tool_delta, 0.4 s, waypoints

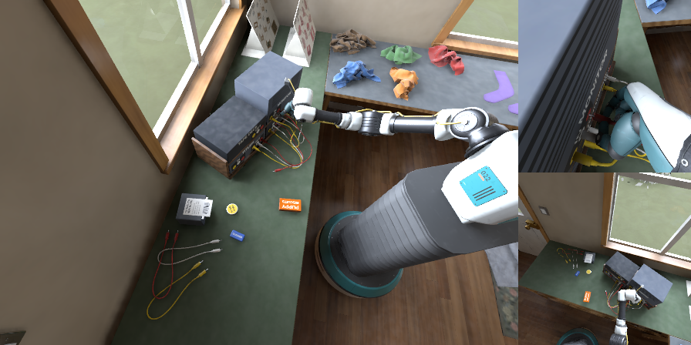R 148 911 834, -57 82 0, 58 40 71, 1, tips 17 35 106, 19 56 108, 7 45 64, -10 42 57, -22 41 52. Base. Camera 1054, 3 88 48, 100 -3 0

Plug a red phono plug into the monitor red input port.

R511498503499500502499t504522486i505478483m500500499r500501499l501499499 B500500500
